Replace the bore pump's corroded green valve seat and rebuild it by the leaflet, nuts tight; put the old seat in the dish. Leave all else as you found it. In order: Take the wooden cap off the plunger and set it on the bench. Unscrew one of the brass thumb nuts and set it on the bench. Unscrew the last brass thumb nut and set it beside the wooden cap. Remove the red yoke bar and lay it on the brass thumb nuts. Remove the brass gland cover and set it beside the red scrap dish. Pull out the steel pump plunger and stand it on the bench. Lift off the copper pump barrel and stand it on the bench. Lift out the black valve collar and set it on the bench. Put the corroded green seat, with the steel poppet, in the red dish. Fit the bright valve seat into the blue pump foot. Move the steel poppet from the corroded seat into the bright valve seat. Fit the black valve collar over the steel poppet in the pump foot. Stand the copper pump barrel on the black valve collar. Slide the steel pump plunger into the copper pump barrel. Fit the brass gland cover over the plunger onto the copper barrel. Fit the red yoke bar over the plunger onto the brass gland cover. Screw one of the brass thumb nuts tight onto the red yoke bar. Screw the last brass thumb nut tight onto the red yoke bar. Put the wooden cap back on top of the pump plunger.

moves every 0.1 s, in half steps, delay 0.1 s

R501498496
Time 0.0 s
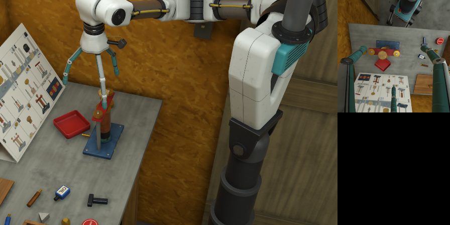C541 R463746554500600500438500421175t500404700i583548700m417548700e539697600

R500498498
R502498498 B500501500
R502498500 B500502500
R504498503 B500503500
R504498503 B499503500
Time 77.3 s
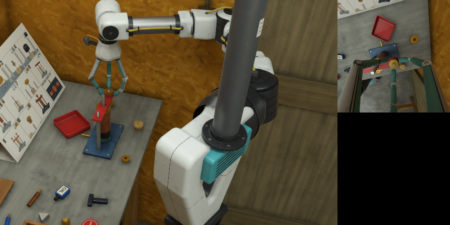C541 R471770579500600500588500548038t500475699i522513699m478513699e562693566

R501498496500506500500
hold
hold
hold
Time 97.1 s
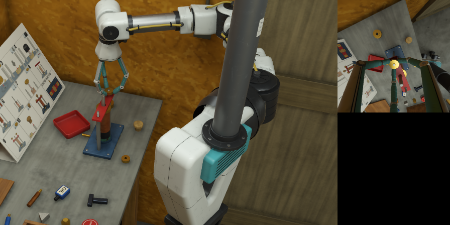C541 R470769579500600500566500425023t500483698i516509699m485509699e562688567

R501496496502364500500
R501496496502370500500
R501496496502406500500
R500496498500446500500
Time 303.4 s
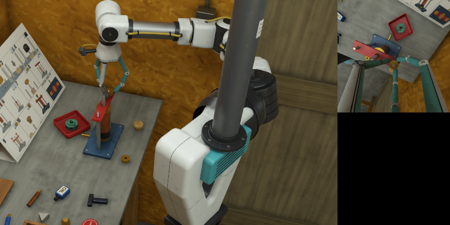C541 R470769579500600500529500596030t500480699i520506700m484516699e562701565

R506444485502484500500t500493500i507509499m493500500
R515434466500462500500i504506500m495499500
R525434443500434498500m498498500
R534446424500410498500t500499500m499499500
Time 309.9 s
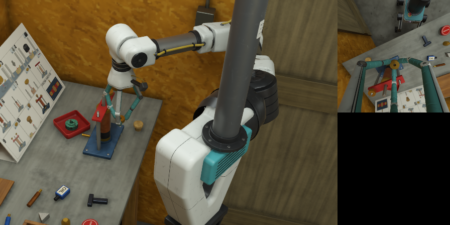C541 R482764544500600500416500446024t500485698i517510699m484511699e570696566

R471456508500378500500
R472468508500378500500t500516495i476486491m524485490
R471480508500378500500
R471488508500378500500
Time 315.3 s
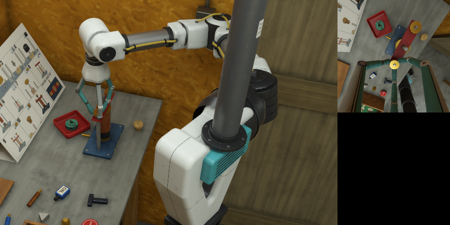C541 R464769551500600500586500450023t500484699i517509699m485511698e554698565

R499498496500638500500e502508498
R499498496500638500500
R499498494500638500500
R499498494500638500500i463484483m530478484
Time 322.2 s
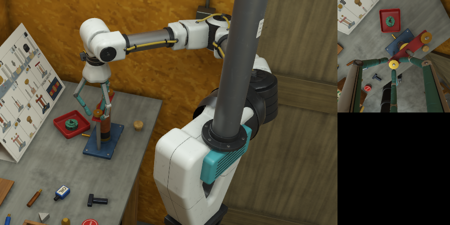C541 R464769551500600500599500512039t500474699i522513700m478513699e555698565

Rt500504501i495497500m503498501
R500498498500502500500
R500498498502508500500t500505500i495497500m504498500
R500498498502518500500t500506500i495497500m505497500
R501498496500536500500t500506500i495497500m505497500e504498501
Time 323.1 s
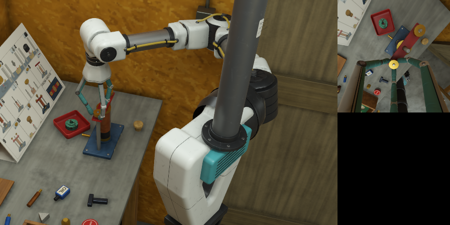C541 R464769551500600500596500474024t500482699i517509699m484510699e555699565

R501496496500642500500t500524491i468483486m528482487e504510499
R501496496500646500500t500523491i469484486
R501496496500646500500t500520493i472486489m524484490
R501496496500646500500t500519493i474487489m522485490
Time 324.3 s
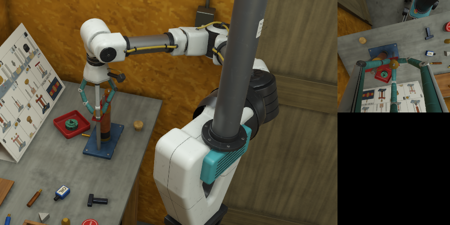C541 R464770551500600500409500459023t500482699i516509699m485510699e555706564

R499496496500648500500t500519493i474487489m523485490
R499496496500648500500e503512496
R501496496500646500500t500522492i471485487m526484488
R501496496500646500500t500524491i468483485m530482486
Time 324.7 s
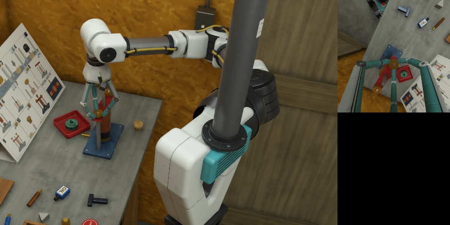C541 R464770551500600500408500540023t500482699i515509699m484509699e555708563

R500496498500646500500t500519494i475486490m523486490
R500496498500648500500t500518494
R500496498500648500500e501516496
R501496496500648498500
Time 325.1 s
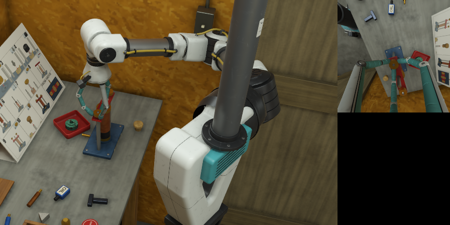C541 R464770551500600500468500595023t500482699i516509699m484510699e554711562

R501496496500646500500
R501498496500646500500
R501496496502638500500
R501496496500600500500
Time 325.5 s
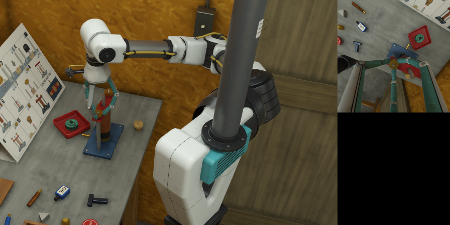C541 R464770551500600500556500583023t500483699i516509699m485510699e554715561

R501496496500556500500i473487489
hold
hold
hold
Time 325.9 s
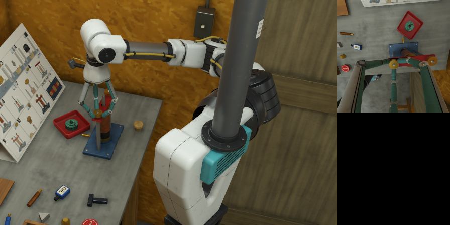C541 R464770551500600500574500567023t500483699i516509699m484510699e554716560

hold
R501496496500496500500t500509497i486493495m512492495
R501496496500490500500t500501500i500500501m500500501e504492503
R501496496500470500500t500499500i501500500m499500500e503488505
R501496496500448500500t500498500i501500500m499501500
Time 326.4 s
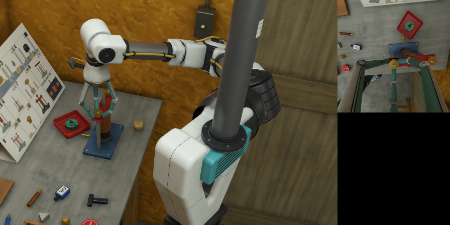C541 R464770551500600500572500569026t500482699i517510700m483510700e554715560

R500494498500414500500i501500499m499501499
R500490498500384500500t500498500i502500500m498502500
R500486498500364500500t500495500i505502499m496502500
R501486496500356500500i504502500e505474509
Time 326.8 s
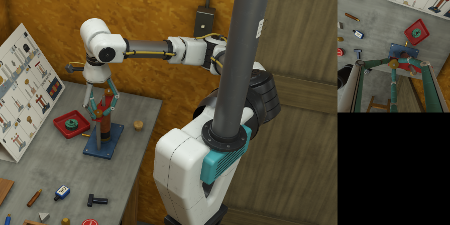C541 R464769551500600500521500598033t500478699i520511700m480512699e554713561

R501490496500354500500e505472509
R500494498500354500500e505474509
R500496498500352500500
R500496498500352500500
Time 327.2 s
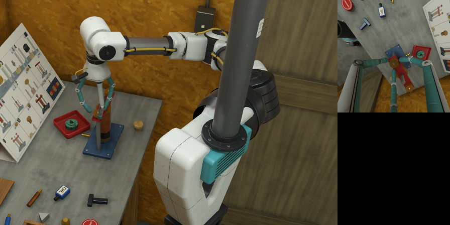C541 R464768551500600500451500587038t500475699i523513700m478513699e554708563

R500496498500352500500t500499501
R501496496500352500500
R501498496500354500500
R501498496500354500500e505482505
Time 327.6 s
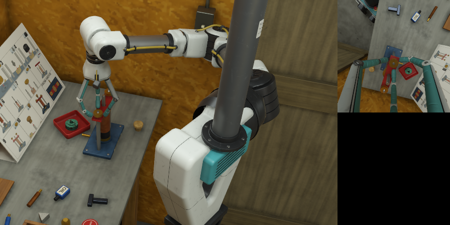C541 R464767551500600500402500522039t500474700i523513700m478513699e554706563

R500498498500352500500
R500496498500352500500
R501498496500352500500
R499498496500352500500
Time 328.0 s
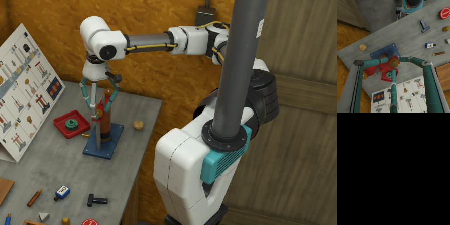C541 R464768551500600500425500434039t500474700i523513700m478513699e555704564

R501498496500352500500e503482505
R501498496500352500500
R500496498500354500500
R500496498500354500500
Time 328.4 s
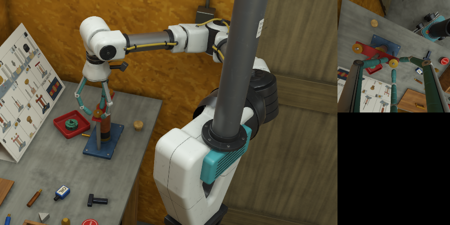C541 R464768551500600500488500401039t500474700i523513700m478513699e555701565

R500498498500354500500
R501498496500352500500
R501502496500352500500e506488503
R501504496500352500500
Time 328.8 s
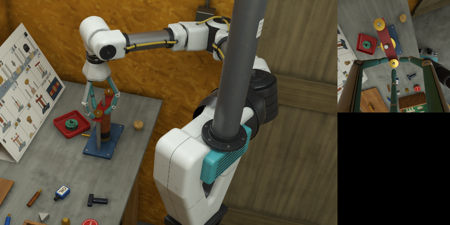C541 R464768551500600500565500424039t500474700i523513700m478513699e555700565

R500508498500352500500
R500510498500360502500
R500506498500400502500
R500502498500444500500
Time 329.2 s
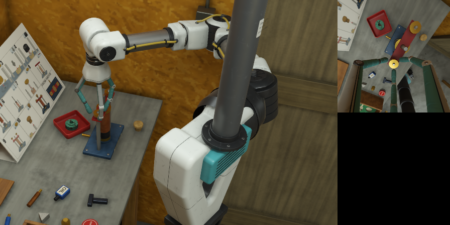C541 R464769551500600500600500495039t500474700i523513700m478513699e555698565

R501498496
hold
hold
hold
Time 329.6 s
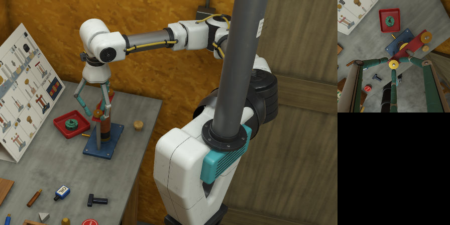C541 R464770551500600500599500511039t500474700i523513700m478513699e555698565

Rt500506500i495498500m504497500
R500498498500504502500
R500498498500510502500t500506500i495497500m504497500
R501498496500518500500t500506500i496497500m504498500
R501498496500534500500t500501500i495497500m504498500
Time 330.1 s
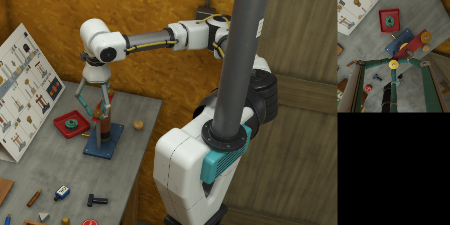C541 R464770551500600500600500508028t500480700i518510700m482510700e555699565

R501498496500556500500t500507498i492496498m507496498
R500498498500588500500t500517493i479489491m519488492e504502501
R501498496500616500500t500527489i467483484m530481485
R501498496500634498500t500528489i465482483m532479484
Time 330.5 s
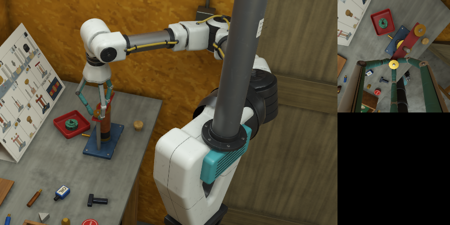C541 R464770551500600500596500473024t500482699i517509699m485510699e555699565

R501496496500642500500
R501496496500646500500
R501496496502646500500
R501496496500648498500i465483483e500510498
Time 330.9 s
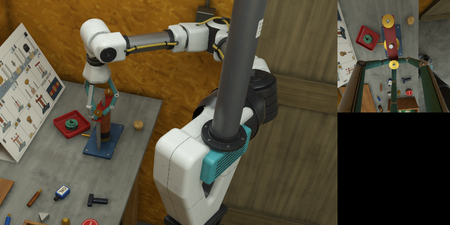C541 R464770551500600500548500412023t500483699i516508699m485510699e555702565

R501496496500646500500
R501496496500646500500
R501496494500646500500
R501496494500648500500t500526490m531478484
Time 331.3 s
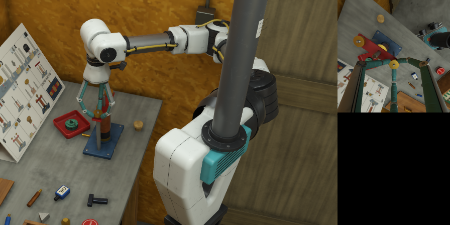C541 R464770551500600500468500405023t500483699i516509699m485510699e555704564

R499496496500648500500e501512496
R499496496500646500500
R499496496500646500500
R499496496500646500500
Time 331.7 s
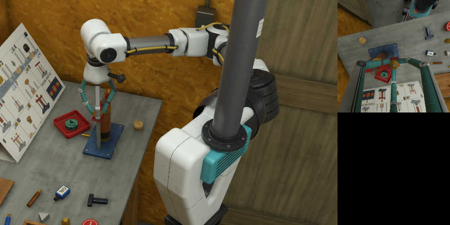C541 R465770551500600500409500460023t500483699i515509699m484509699e555706563

R499496496500648500500
R499496496500648500500e501514496
R500496498500646500500
R500496498500646500500
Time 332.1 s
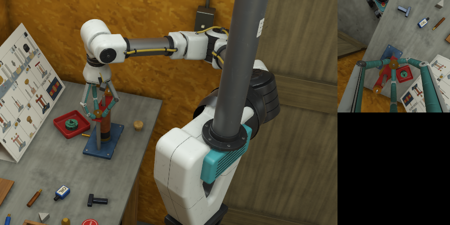C541 R464770551500600500408500540023t500483699i515509699m484509699e555709562

R500496498500646500500
R500496498500648500500
R500496498500648500500e501514496
R501496496500646500500
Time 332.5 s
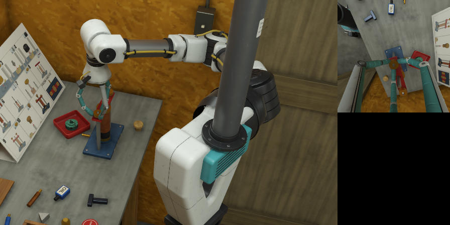C541 R464770551500600500468500595023t500483699i515509699m484509699e554712561

R501496496500646500500
R501496496500646500500
R501496496500640500500
R501496496500602500500
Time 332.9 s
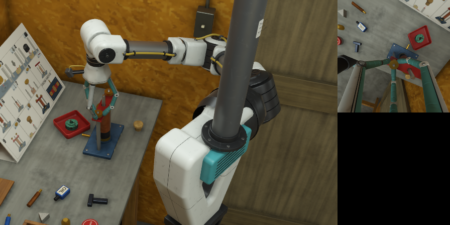C541 R464770551500600500548500588023t500483699i515509699m484509699e554716560

hold
hold
hold
Rm533479483
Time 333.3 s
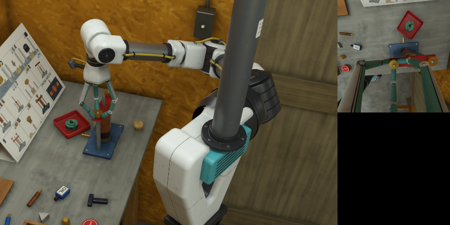C541 R464770551500600500574501567023t500483699i515509699m484509699e554717560

hold
R501496496502498500500t500513496i482491493m517489493
R501496496502494500500t500499500i499500500m500500501
R501496496500480500500i501500500m499500500
R501496496500460500500t500499500i501501500m499500500
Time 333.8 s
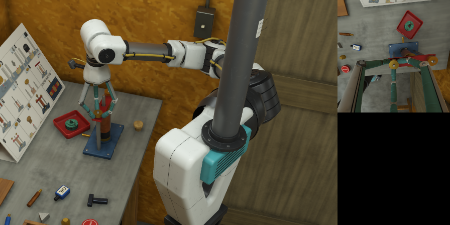C541 R464770551500600500572500569027t500481699i517511700m483510700e554717560

R500494498500430500500t500499500i501500500m499500500
R500490498500398500500t500498500i501500500m498501500e504472511
R500488498500374500500t500495500i504502500m496503500
R502486498500360500500t500495500
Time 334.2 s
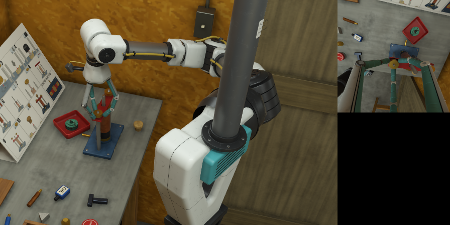C541 R464769550500600500539500592031t500479699i519511700m480511700e554714561

R500488498500354500500i503501500
R501490496500354500500
R501494496500354500500
R501496496500354500500
